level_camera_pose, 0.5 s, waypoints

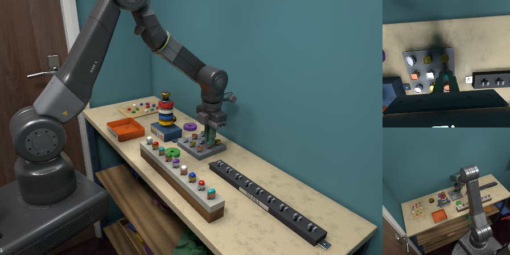R 79 493 918, 0 100 0, 61 0 -80, 11. Base. Camera 541, 1 43 90, 100 -3 0
R520623480500600500561500420011 B500500500

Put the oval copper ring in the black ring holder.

R520613479500600500560500420000
